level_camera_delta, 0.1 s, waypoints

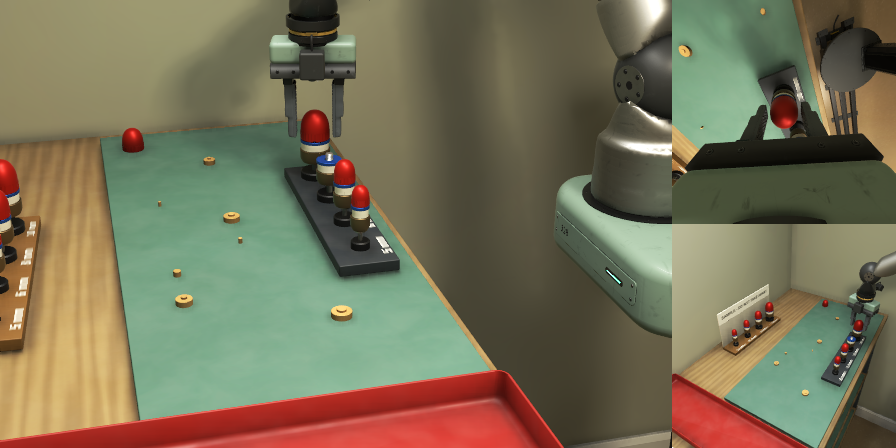R -32 476 1376, 0 100 0, 100 0 -3, 48. Camera 1435, 0 41 91, 100 1 0

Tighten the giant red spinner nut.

R500501500500443500500
